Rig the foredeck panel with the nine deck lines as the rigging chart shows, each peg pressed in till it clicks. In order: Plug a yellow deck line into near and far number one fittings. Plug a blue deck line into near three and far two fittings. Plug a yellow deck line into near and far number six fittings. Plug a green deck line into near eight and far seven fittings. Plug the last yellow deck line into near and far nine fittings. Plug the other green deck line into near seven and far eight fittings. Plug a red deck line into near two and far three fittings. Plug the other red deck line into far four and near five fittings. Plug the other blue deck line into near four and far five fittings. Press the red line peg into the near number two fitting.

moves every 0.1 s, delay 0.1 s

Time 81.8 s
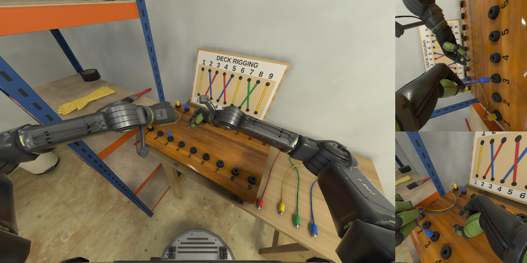C547 R493604363430570508512500599015t515526624i515569625m506544574r490540566l479539559e591584300 L467593357477568570405501467000t511454624i517448626m506454563r490457556l478458551e385563290 E500546

R482505476 L500503499
R480504485500498500500 L500502499
R481504493 L500502499
R483502498 L501501499
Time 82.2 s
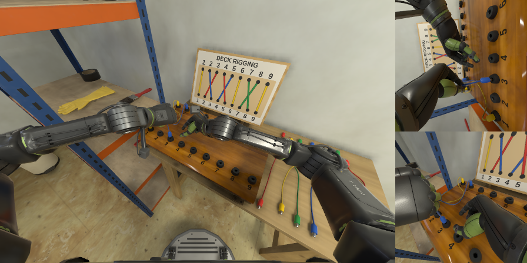C547 R485607354430571506509501600015t515526624i515569625m506544574r490540566l479539559e588588300 L466594357477568570405501467000t511454624i517448626m506454563r490457556l478458551e385563289 E500546

R488501500 L501500499
R493500499
R497500499 L501499499
hold
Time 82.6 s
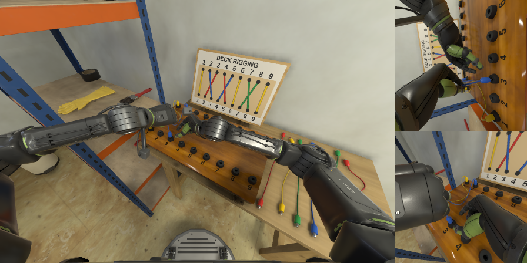C547 R480608354430571506509501600015t515526624i515569625m506544574r490540566l479539559e583590302 L467595357477568570405501467000t511454624i517448626m506454563r490457556l478458551e385564289 E500546

hold
L501499499
R500499499
R497500499
R494501499e495499503
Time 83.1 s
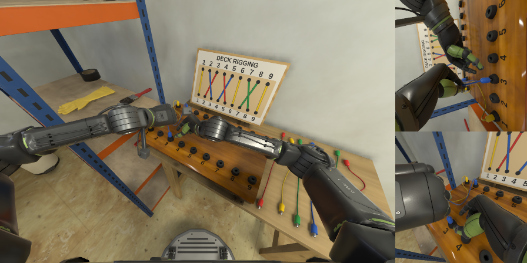C547 R480608354430571506509501600015t515526624i515569625m506544574r490540566l479539559e582590302 L467595357477568570405501467000t511454624i517448626m506454563r490457556l478458551e385564289 E500546

R490503499e491499504
R487503500
R488502500
R490502500
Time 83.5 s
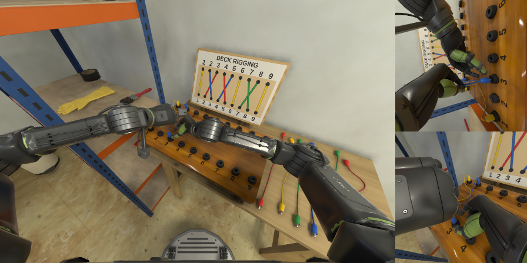C547 R475609355430571506509501600015t515526624i515569625m506544574r490540566l479539559e578590303 L467595357477568570405501467000t511454624i517448626m506454563r490457556l478458551e385564289 E500546

R493501500
R495500499
hold
hold
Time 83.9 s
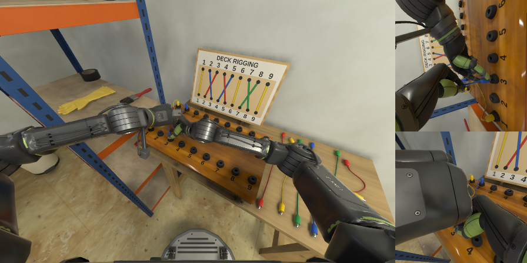C547 R472610355430571506509501600015t515526624i515569625m506544574r490540566l479539559e575591304 L467595357477568570405501467000t511454624i517448626m506454563r490457556l478458551e385564289 E500546

hold
R500499499 Lt509463481i507534480
R498499499t500505500i500495500 Lt508466483i506531482
Lt508468485i506530484
Rt500505500i501495500 Lt507469486i505528485
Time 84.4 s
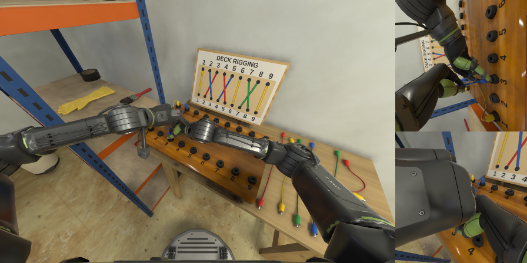C547 R471610355430571506509501600012t515528625i515566625m506544574r490540566l479539559e574591304 L467595357477568570405501467000t511454624i517448626m506454563r490457556l478458551e385564289 E500546

Rt500504500i501495500 Lt507470487i505528486
Rt500504500i501495500 Lt507471487i505527486
Rt500504500i500495500 Lt507472487
Rt500501500i500498500 Lt507472488i505526487m500501499
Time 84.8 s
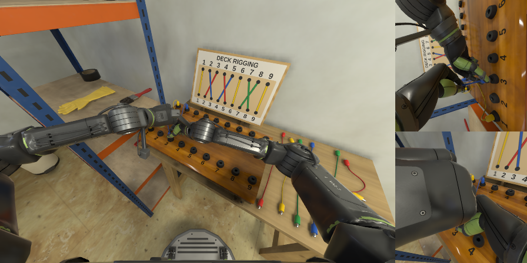C547 R471610355430571506509501600005t515532625i516561626m506544574r490540566l479539559e574591304 L467595357477568570405501467000t511454625i517447626m506454563r490457556l478458551e385564289 E500546

Rt500508497i501492497m500500499r500500499l500500499
Rt501516494i502484494m500500497r500500497l501500497 Lt507473488
Rt502522491i503480491
Rt502521492m500500497r500500497l501501497
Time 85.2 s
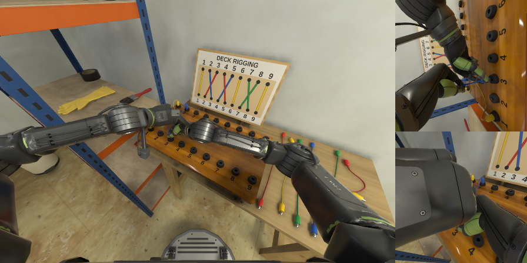C547 R471610355430571506509501600002t515534624i516559625m506544572r490540564l479539557e574591304 L467595357477568570405501467000t511454625i516448626m506454563r490457556l478458551e385564289 E500546

Ri504479491m500500497r500500497l501501497 Li505525488
Rm500500497r500500497
Ri504480492m500500497r500500497l500500498
hold
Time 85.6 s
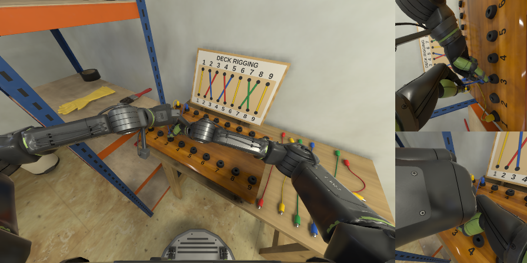C547 R471610355430571506509501600001t515535624i517559625m506544569r490540561l479540554e574591304 L467595357477568570405501467000t511454624i517447626m506455563r490457556l478458551e385564289 E500546

Rm500500497r500501497l500500498
Lt507474489
Rt506519493i499480491m500500497r500501498l500501498 Lt506484494i503516493m500501502r500501502l500501501
Rt507512496i497486494m500500497r499501498 Lt504504499i500498498m500501504r500501503l501501503
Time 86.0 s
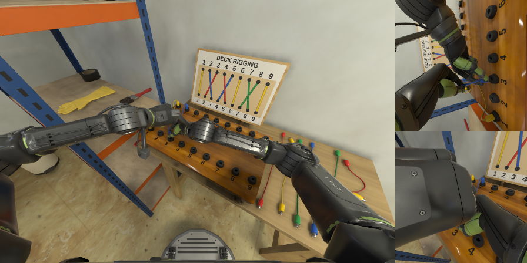C547 R471610355430571506509501600000t512536623i521558625m506544565r490541558l479540552e574591304 L467595357477568570405501467000t511454625i517447626m506455563r490457556l478458551e385564289 E500546

Rt507507498i496490496m500501498l500501499 Lt503519500i498486499m500501506r500502508l501503506
Rr499501499l500501499 Lt502519500i497485500m500501509r500502507l501502507
Ri500491497r500502499 Lt501515500m500502505
Rt500510497 Lm500501504r500501503
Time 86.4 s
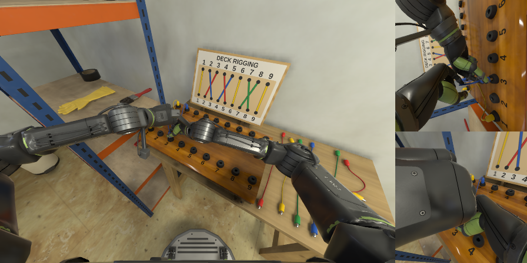C547 R471610355430571506509501600003t518534624i516559625m507545563r490542556l478541551e574591304 L467595357477568570405501467011t515471625i516434625m506457572r490459564l479461558e385564289 E500546

Lm500500502
hold
hold
hold
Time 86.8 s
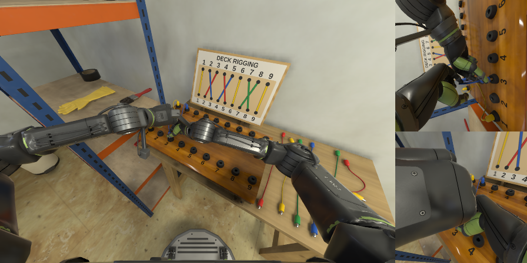C547 R471610355430571506509501600003t518534624i516559625m507545563r490544556l478542550e574591304 L467595357477568570405501467015t515474624i515432626m506457574r490460566l479461559e385564289 E500546

hold
hold
hold
hold
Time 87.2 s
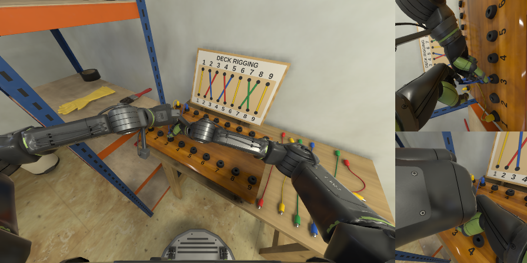C547 R471610355430571506509501600003t518534624i516559625m507545563r490544556l478542550e574591304 L467595357477568570405501467015t515474624i515432626m506457574r490460566l479461559e385564289 E500546

Rt499510497 L497498496
L493497492
L489496487
L486495484
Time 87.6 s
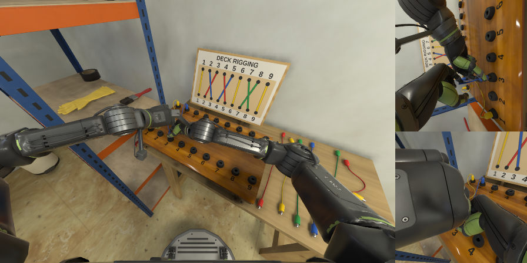C547 R471610355430571506509501600003t516534624i516559625m507545563r490544556l478542550e574591304 L464594355477568570405501467015t515474624i515432626m506457574r490460566l479461559e383564288 E500546

L485495481
L487495481
L490497484
L493497489
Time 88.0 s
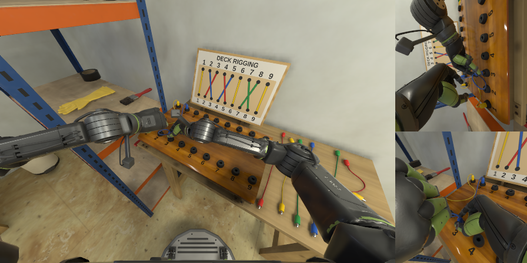C546 R471610355430571506509500600003t516534624i516559625m507545563r490544556l478542550e574591304 L458593348477568570405501468015t515474624i515432626m506457574r490460566l479461559e378562280 E500546

L497498494
hold
hold
hold
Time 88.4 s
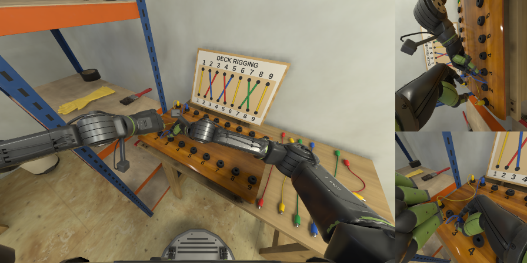C546 R471610355430571506509501600003t516534624i516559625m507545563r490544556l478542550e574591304 L457593346477568570405501468015t515474624i515432626m506457574r490460566l479461559e376562277 E500546

hold
hold
hold
Rt499510498i501490497
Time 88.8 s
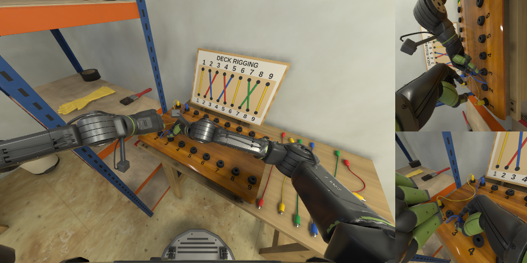C546 R471610355430571506509501600003t516534624i516559625m507545563r490544556l478542550e574591304 L457593346477568570405501467015t515474624i515432626m506457574r490460566l479461559e376562277 E500546

hold
hold
hold
R499499501502500497500
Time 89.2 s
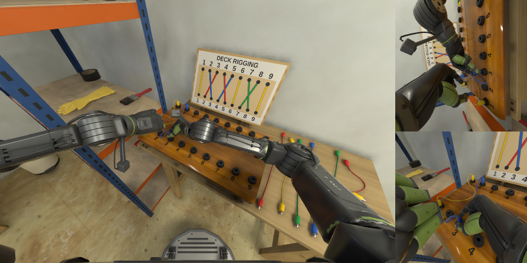C546 R471610355430571506509501600003t515534624i516559625m507545563r490544556l478542550e574591304 L457593346477568570405501467015t515474624i515432626m506457574r490460566l479461559e376562277 E500546

R498499502504500495500
R498500501
R500502499501500499500
R501503499
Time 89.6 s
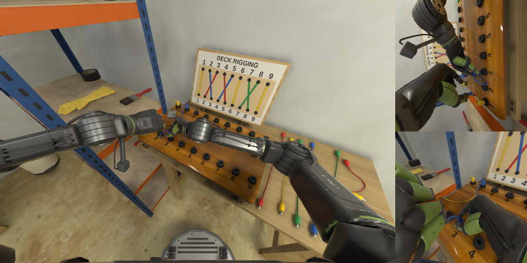C546 R470611356433574508509497600003t515534624i516559625m507545563r490544556l478542550e572590305 L457593346477568570405501467015t515474624i515432626m506457574r490460566l479461559e376562277 E500546

R501503499
R501503499t500512496i502487496
Rt500515494i503485494
Rt500517493i503483493
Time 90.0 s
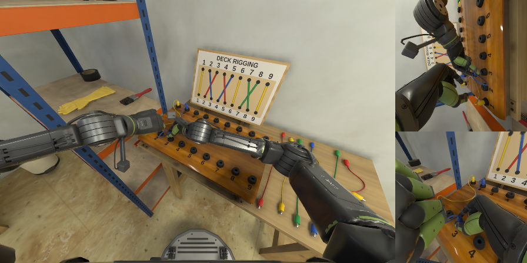C546 R470611356433574509509496600002t516534624i516559625m507545563r490544556l478542550e572591305 L457593346477568570405501467015t515474624i515432626m506457574r490460566l479461559e376562277 E500546

Rt500519493i503481492
Rt501525490i504476489l500500501
R502502498t501528488i505473487
R502503498500500499500t502529487
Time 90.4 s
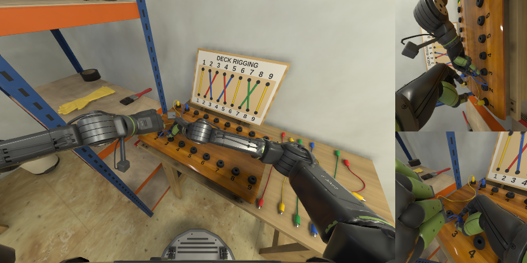C546 R470611356433574509509496600001t516535624i516558625m507545563r490544556l478542551e572591305 L457593346477568570405501467015t515474624i515432626m506457574r490460566l479461559e376562277 E500546

R502504498500501499500i505473486
R502505498500503499500
R502506498499507500500
R502507498499511500500
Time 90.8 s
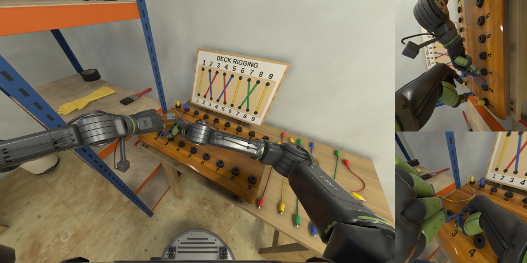C546 R470612356434574511512496599001t516536624i516558625m507545563r490544556l478542551e572591305 L457593346477568570405501467015t515474624i515432626m506457574r490460566l479461559e376562277 E500546

R502507498499512500500e488507499
R501506498499511499500
R501506498499508499500
hold
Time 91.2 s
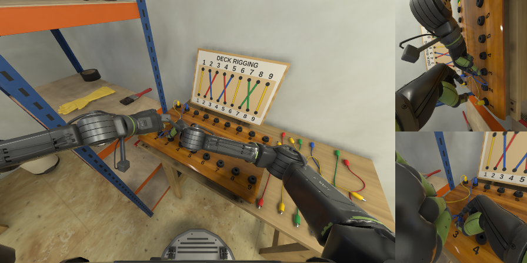C546 R470612356436574521527496596001t516536624i516558625m507545563r490544556l478542551e568594305 L457592346477568570405501467015t515474624i515432626m506457574r490460566l479461559e376562277 E500546

hold
R502502499t501531485i506469483
R501499499498500499500t501526489i505474488
R500499499t500509497i501491497
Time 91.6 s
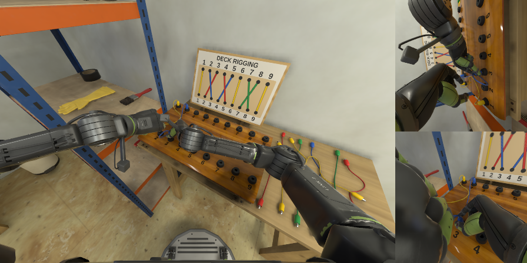C546 R470612356436574522529496596001t516536624i516558625m507545563r490544556l478542551e566594305 L457592346477568570405501467015t515474624i515432626m506457574r490460566l479461559e376562277 E500546

Rt501499500i500501500
Rt501497500i500503500
Rt501495500i500504500
R501499499
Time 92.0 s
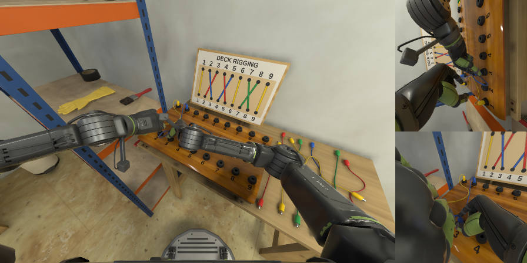C546 R470612356437575521528497596005t517533624i516561625m507545563r490544556l478542551e566594305 L457592346477568570405501467015t515474624i515432626m506457574r490460566l479461559e376562277 E500546

Ri500502500
Rt499498500m500498503r500498503l501498502
Ri500502500m500499504r500499503l501498503
R502498499i499502500m500499508r500498506l501498505
R503498499r500499503
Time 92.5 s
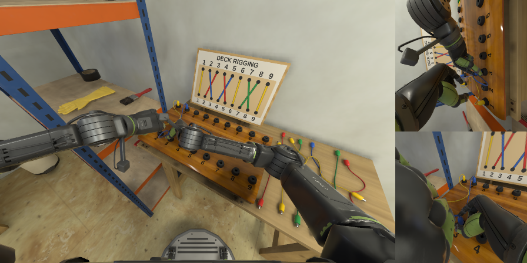C546 R470612356437575521528497596010t516529624i516564625m507544565r490542558l478540553e566594305 L457592346477568570405501467015t515474624i515432626m506457574r490460566l479461559e376562277 E500546

R505497499
R505497499m500500502r500500502l500500502
Rm500500502
Rm500500502r500500502l500500502
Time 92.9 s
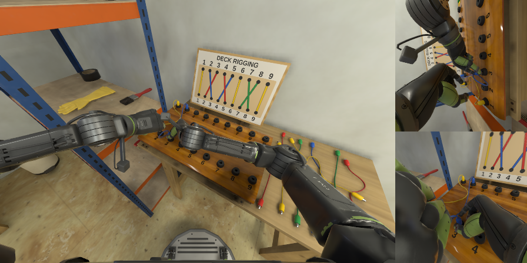C546 R471612356437575521529497596011t516529624i515566625m507543572r490541562l479539557e567594305 L457592346477568570405501467015t515474624i515432626m506457574r490460566l479461559e376562277 E500546

Rm500500502r500500502
Rr500500502l501500502
hold
Rr500499501
Rt499503500i500496500r500499501
R500499498
Ri500496500
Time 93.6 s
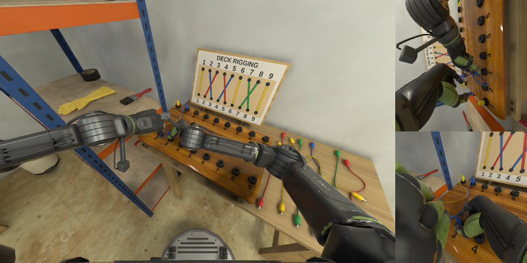C546 R471612356437575521528497596010t516529624i515565625m507543574r490541566l479539560e567594305 L457592346477568570405501467015t515474624i515432626m506457574r490460566l479461559e376562277 E500546

Rt500503500i501496500
Ri501496500
Rt500503501i500501500
Rt501505499i501493498
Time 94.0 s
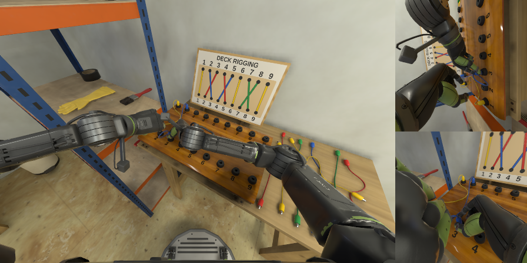C546 R471612356437575521528497596005t515532624i516561626m507543574r490540566l479539560e567594305 L457592346477568570405501467015t515474624i515432626m506457574r490460566l479461559e376562277 E500546

Rt502520492i503479491m500500498r500500498l500500498
Rt504532484i507467483m500500497r500500497
Rt504535482i507465480m500500497r500500497l501500497
Rm500500497r500500497
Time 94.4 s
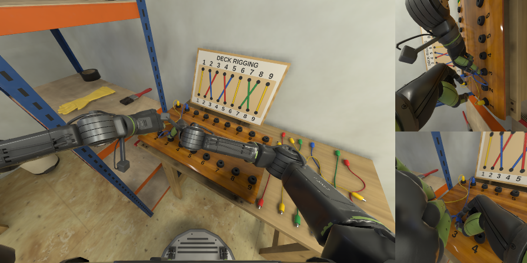C546 R471612356437575521528497596002t515534624i516559625m507543572r490540564l479539558e567594305 L457592346477568570405501467015t515474624i515432626m506457574r490460566l479461559e376562277 E500546

R501499499m500500497r500500497l501501497
R501501499501500500500m500500497r500500497
R501502499m500500497r500500497l500500498
R502504499i507465480m500500497r500501497l500500498
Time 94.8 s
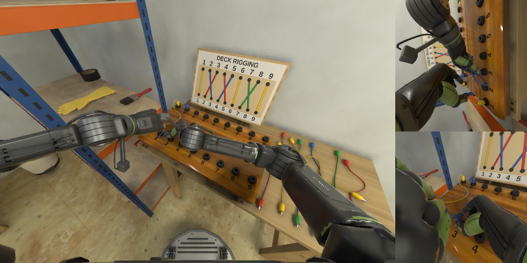C546 R471612356437574521528497596001t515535623i516559625m507543569r490540561l479540555e567594305 L457592346477568570405501467015t515474624i515432626m506457574r490460566l479461559e376562277 E500546

R502506500500498500500
R502509500500494500500m500500497r500501498l500501498
R502510500500491500500
R501511500499488499500
